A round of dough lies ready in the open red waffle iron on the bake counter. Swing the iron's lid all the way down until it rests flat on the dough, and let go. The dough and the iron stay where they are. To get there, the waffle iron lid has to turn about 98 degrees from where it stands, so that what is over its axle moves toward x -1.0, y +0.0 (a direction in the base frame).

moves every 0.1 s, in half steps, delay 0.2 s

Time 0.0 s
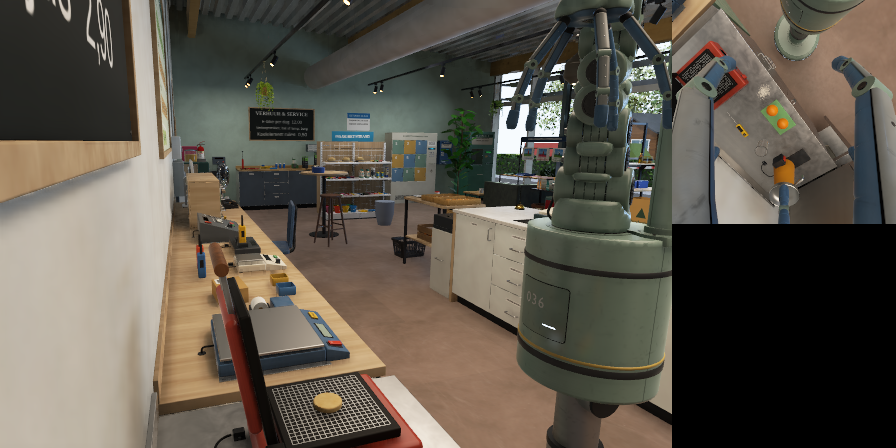C511 R587493411500600500532500405183t500400692i595469692m559581692r441581692l405469692e617415453

hold
Ri504499499l496499499
Ri515495493l485495493
Ri527491486l473491486
Ri530490483l470490483
Ri525492483l475492483
Ri515495488l485495488
Ri506498494l494498494
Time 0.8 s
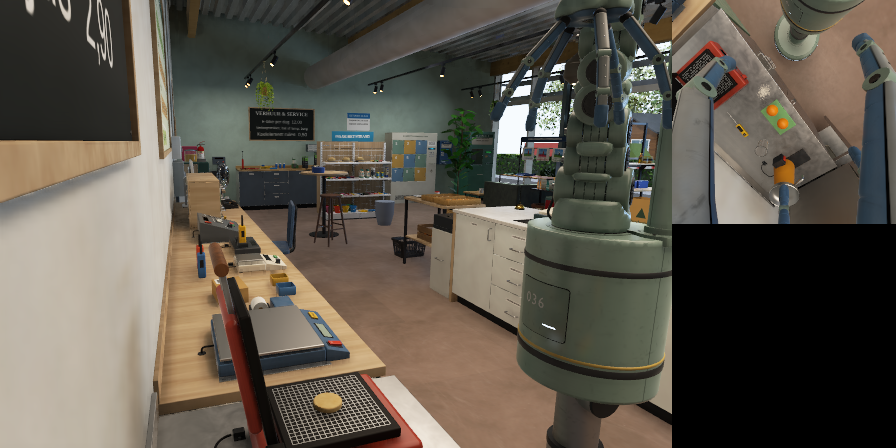C511 R587493411500600500532500405183t500400691i624460678m559581692r441581692l376460678e617415453

hold
hold
R488504503498504501500t500506500m497495500r503495500
R469512507495510504500t500512500m493491500r507491500
R443520512491518505500t500511500m493491500r507491500
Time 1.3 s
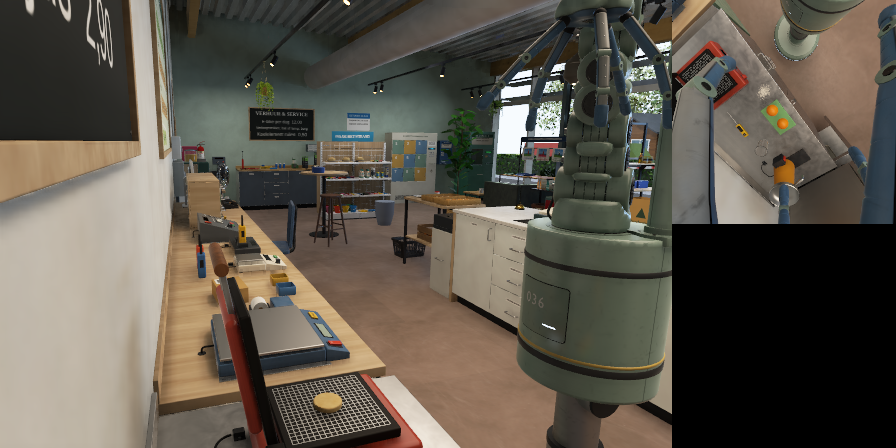C511 R587493411500600500532500405183t500400691i638455666m559581692r441581692l362455666e617415453

R421528515487526506500t500508500m494491500r506491500
R403532518486532508500t500506500m494491500r506491500
R398534522486534508500t500505500m494491500r506491500
R396534522484534511500t500506500m494491500r506491500
R396534522482536511500t500507500m494491500r506491500
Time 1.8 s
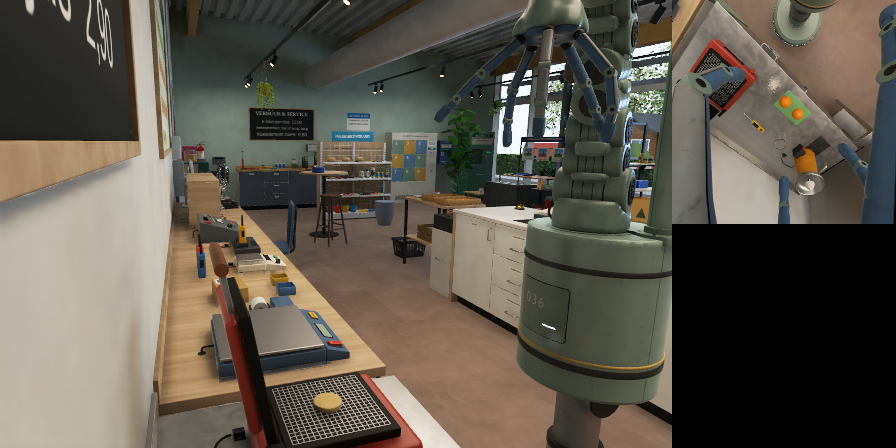C511 R571499414496600492514493401153t500416692i638455665m548566692r452566692l362455666e609417458

R396534522482536511500t500508500m494491500r506491500
R396536520484536511500t500508500m493491500r507491500
R396536520484536511500t500509500m493491500r507491500
R398536522484536511500t500509500m493491500r507491500
R396534522483534513500t500509500m493491500r507491500
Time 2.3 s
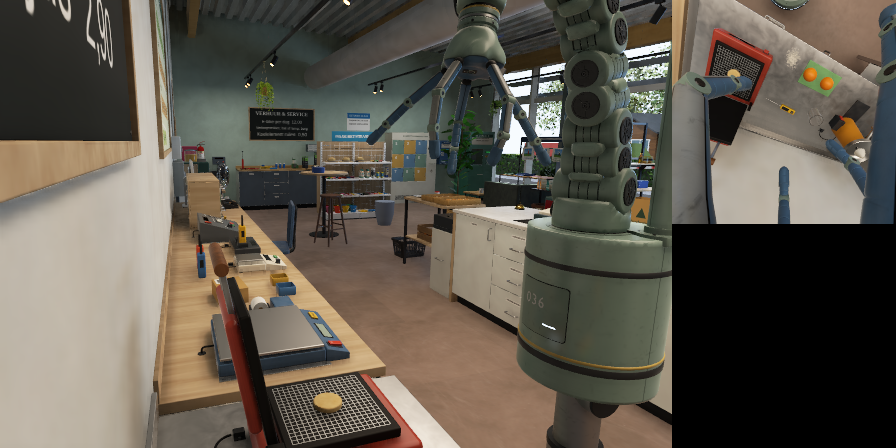C511 R543508419485597481484479404120t500428692i638455665m537551692r463551692l362455666e596422464

R396534520483534513500t500509500m493490500r507490500
R396534520482536511500t500509500m493490500r507490500
R395536518482536511500t500509500m493490500r507490500
R395538518485536512500t500511500m493490500r507490500
R397538518485536512500t500512500m497495500r503495500
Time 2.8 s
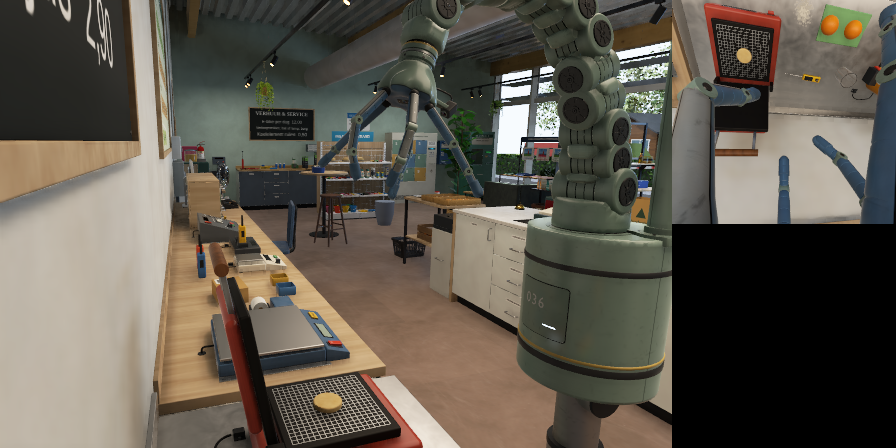C511 R515517424471592474457464417084t500444692i638455665m526536692r474536692l362455666e582429467

R398538516483536513500t500512500m497495500r503495500
R398540516482536511500t500513500
R398542516484536511500t500502499m498498499r502498499
R398544514484536511500t500511497i496501504m493491497r507491497l504501504
R401544511485536512500t500504500i501500500m500499500r500499500l499500500
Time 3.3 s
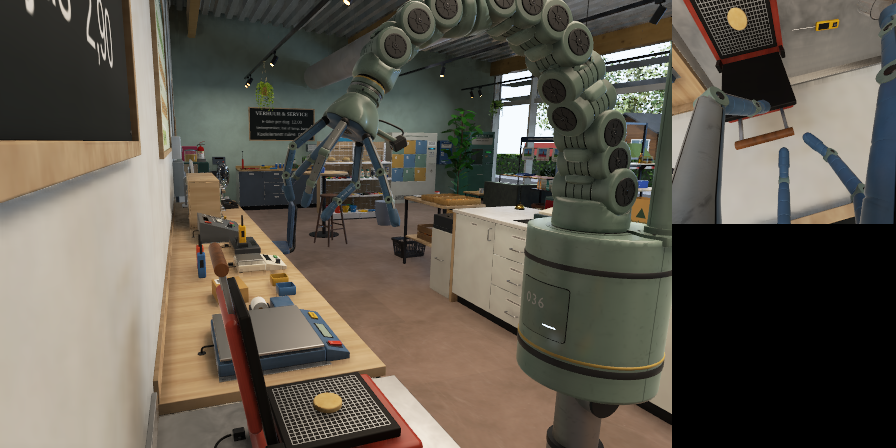C511 R486527428456586473437449441054t500463692i638455665m518525692r482525692l362455666e567440467

R407548507485534512500
R422546503487530512500t500499501
R443538497488522510500
R470526496491514507500
R489510497
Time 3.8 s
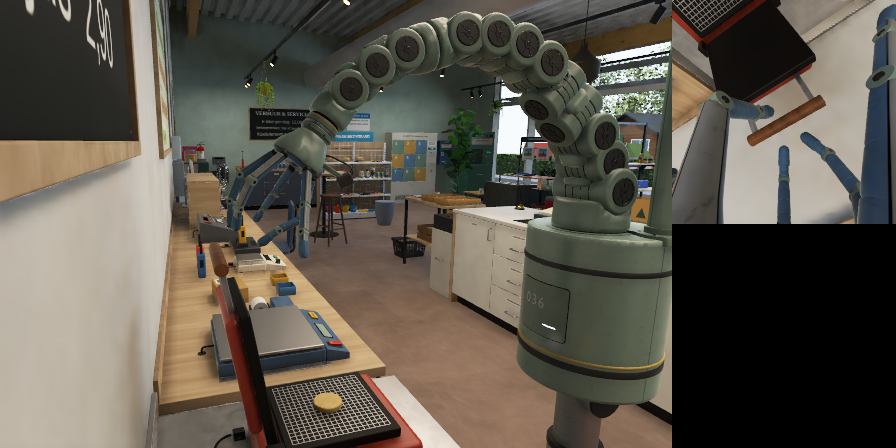C511 R461538431443579478427439469047t500469691i638455666m517524691r483524691l362455666e552456463

hold
R501502498
hold
hold
hold
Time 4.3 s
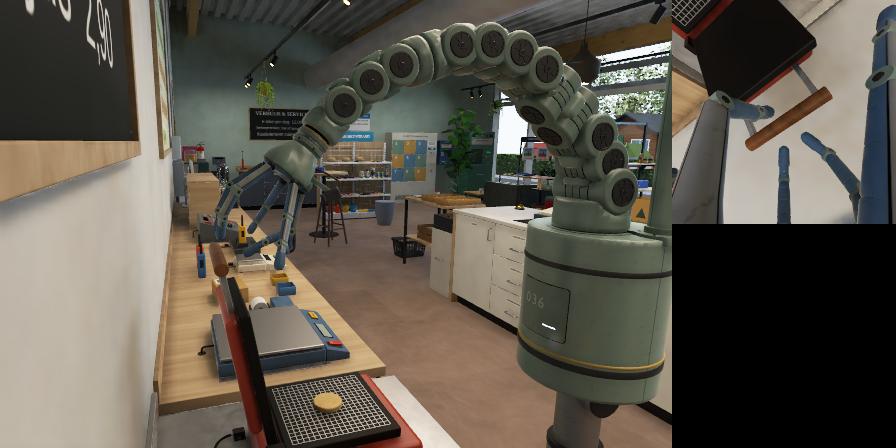C511 R456541431439577479427436476048t500469691i638455666m517524691r483524691l362455666e550459461

R498504499
R491508496t500502500m498498500r502498500
R486516494t500504500m497496500r503496500
R483522490t500504500m497496500r503496500
R478528489t500504500m497496500r503496500
R476528488t500504500m497496500r503496500
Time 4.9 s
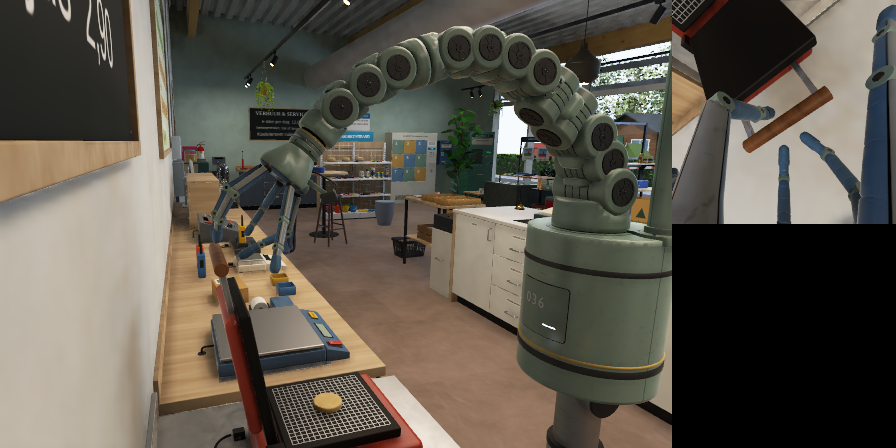C511 R455543430439577479427436476043t500472691i638455666m516522691r484522691l362455666e549461460

R476528490501500502500t500504500m497496500r503496500
R481526493t500504500m497496500r503496500
R484518494t500504500m497496500r503496500
R489510497t500504500m497496500r503496500
R495506497t500504500m497496500r503496500
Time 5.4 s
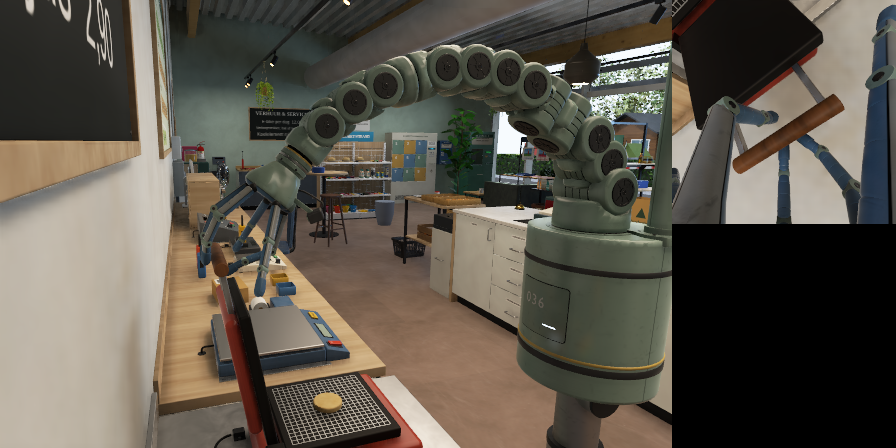C511 R449551427440577479427436475027t500479691i638455666m511515691r489515691l362455666e543470458

Rt500504500m497496500r503496500
Rt500504500m497496500r503496500
Rt500504500m497496500r503496500
Rt500504500
R507498502t500504501m499499500r501499500
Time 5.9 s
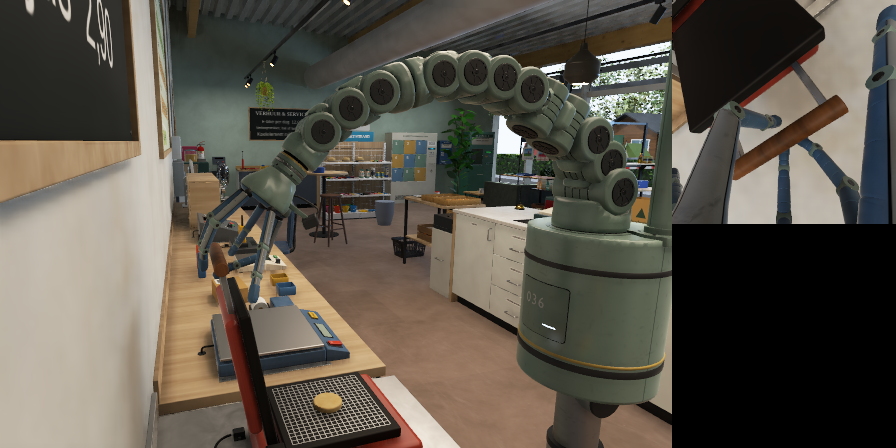C511 R448552427439576479428436475012t500486691i638455666m506509692r494509692l362455666e542472457

R519496507501500496500t500501500i501500499m498498499r502498499l499500499
R537492515502500493500t500507497i499500501m495493497r505493497l501500501
R560488521504500491500t500502500i501500498m499498499r501498499l499500498
R583490529505500486500
R598496533505500482500i504499496l496499496
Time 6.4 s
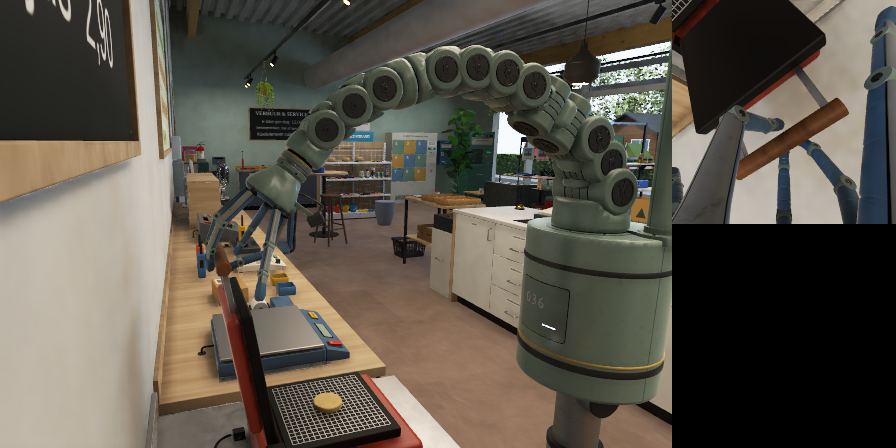C511 R451551428440578480426437475006t500492690i636456667m506508692r494508692l364456667e544469458

R603504536507500479500i505498495m498497498r502497498l495498495
R603510536507500481500m497496498r503496498
R601518534505500482500i505498495r503496498l495498495
R596524534505500480500m497496498r503496498
R596534532507500479500m497496498
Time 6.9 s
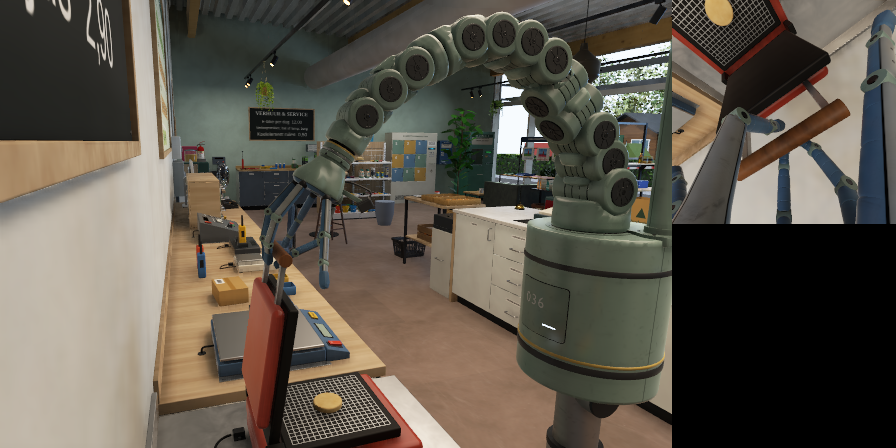C511 R476551437450585483419448472007t500492692i635456669m506509692r494508692l365456669e557455463

R593540530507500479500i503499497m498498499r502498499
R590548531507500479500m499499500r501499500
R585556530507500479500
R578562526505500482500
R577570524505500482500m500499500
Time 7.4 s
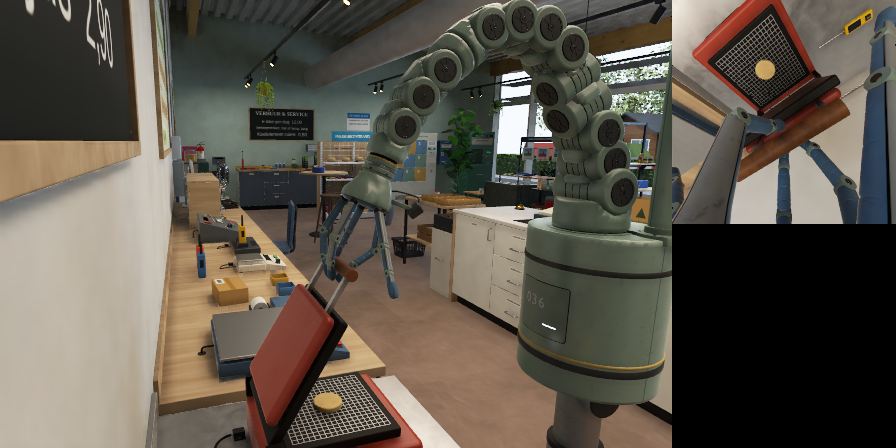C511 R502562445464593488412462470005t500492692i637456667m505507691r495507691l363456667e565451466

R568574523505500482500
R564580522507500481500t500502499
R557584520507500481500
R550588517506500484500t500504498
R544590515506500484500
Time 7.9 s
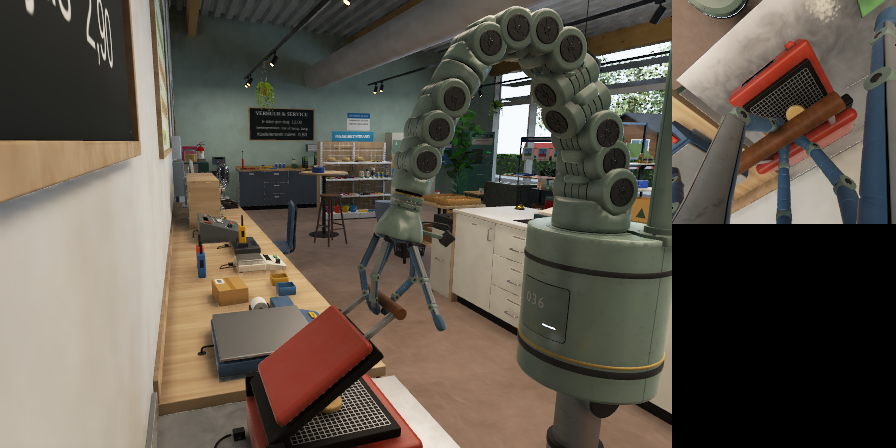C511 R523581452479597493408478469007t500489693i637456667m505507692r495507692l363456667e564458466

R535586513504500484500t500506498
R527580509505500486500t500506498
R516568506504500491500t500507497
R513556503504500491500t500508497r500499500
R509540502502500493500t500508496
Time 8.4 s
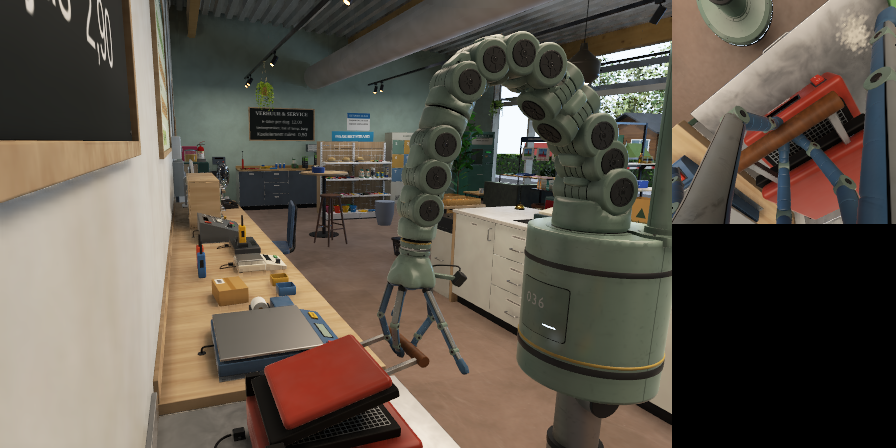C511 R534605457493600497406493468008t500488693i637456667m505507692r495507692l363456667e555476463

R507530502501500496500t500509496
R502522501501500498500t500509496
R502518501501500498500t500509496
R500518500
R500516500
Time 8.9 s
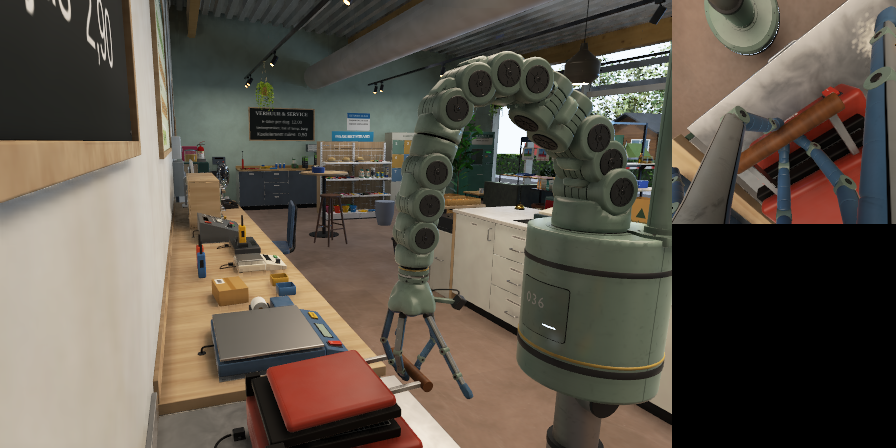C511 R537616457499600500405499468007t500491692i637456667m506508692r494508692l363456667e550486461

R500508500
Rt500501500
Rt500500501
Rt500499501
Rt500496501m501501499r499501499
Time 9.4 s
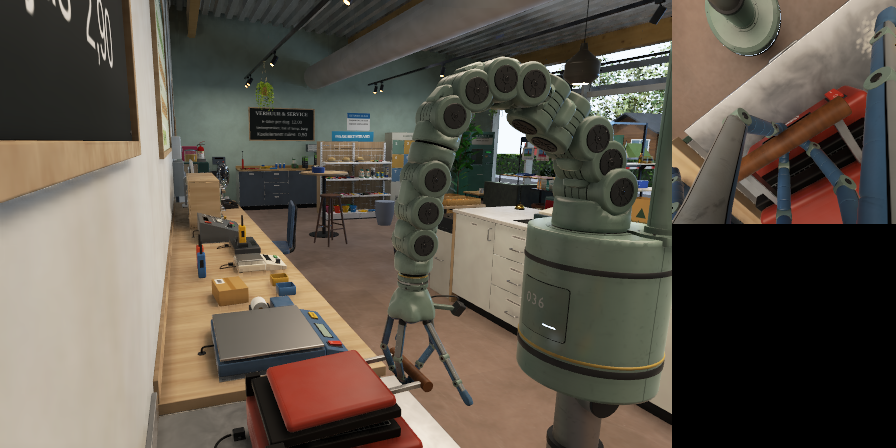C511 R537619457500600500405500468003t500496690i637456667m505508692r495507692l363456667e549489461

R500498500t500489501m504505499r496505499
R500496500t500484501m507510500r493510500
R500486500t500482501m509513500r491513500
R502474499t500486500m508511500r492511500
R502452501
R504434501
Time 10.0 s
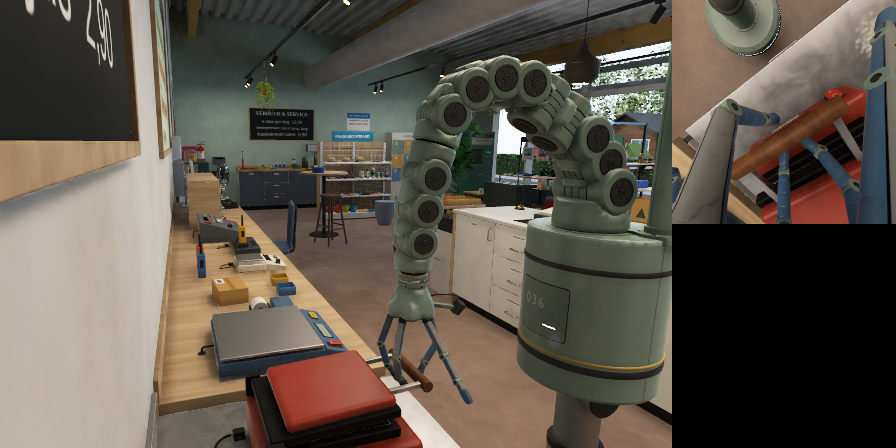C511 R537617457500600500405500468031t500478691i637456667m513517691r488517691l363456667e549488461

R505414503
R507404502
R505406503
R504418501
R504436501
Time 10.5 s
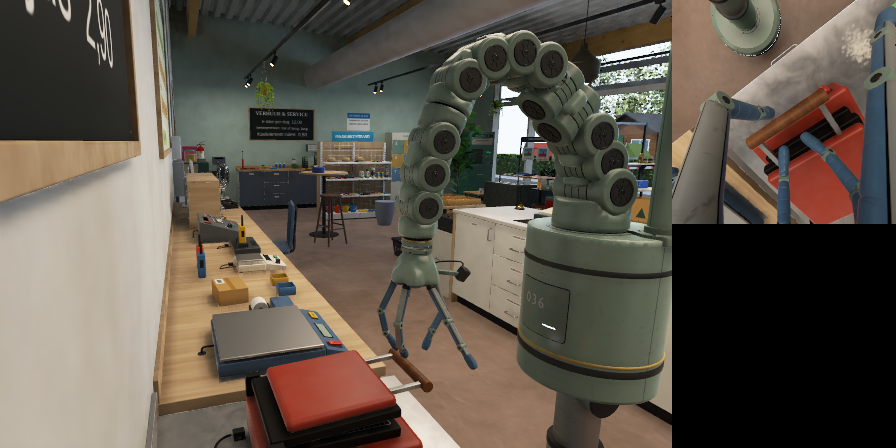C511 R539599458499600500405499468046t500471691i637456667m517524691r483524691l363455667e557471463

R502454501
R500476500
hold
hold
hold
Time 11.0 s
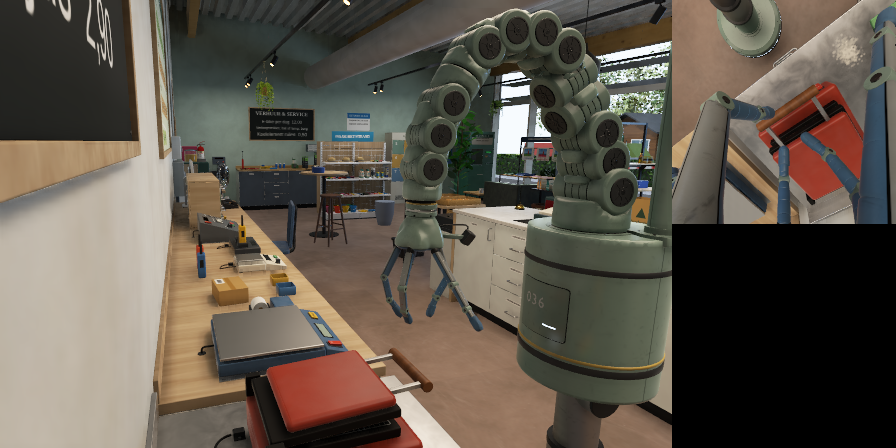C511 R540584458499600500405499468047t500471691i637456667m517524691r483524691l363455667e564459465

hold
hold
hold
hold
hold
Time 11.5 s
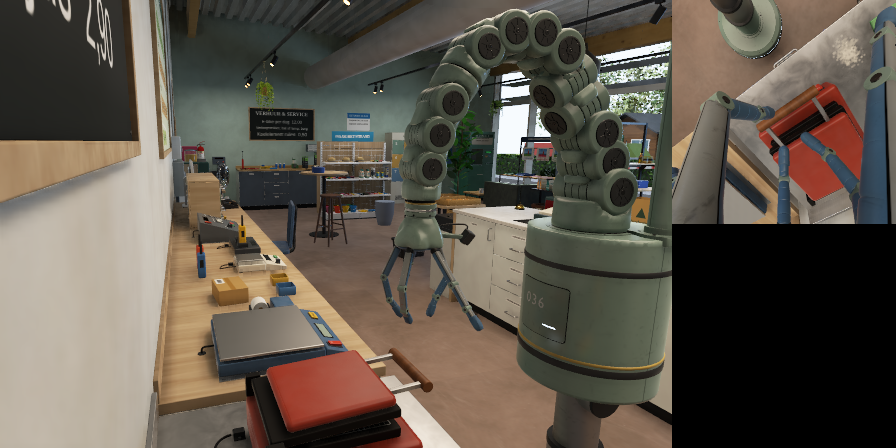C511 R540584458500600500405500468047t500471691i637456667m517524691r483524691l363455667e563459465

hold
hold
hold
hold
hold
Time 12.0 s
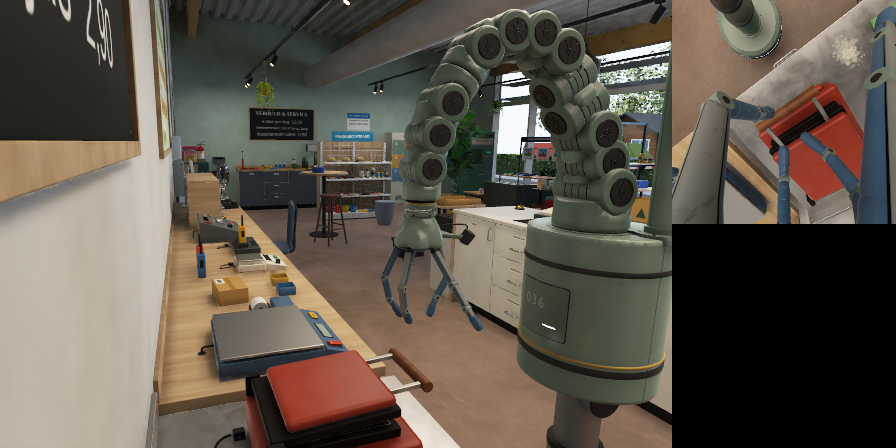C511 R540584458500600500405500468047t500471691i637456667m517524691r483524691l363455667e563459465

done
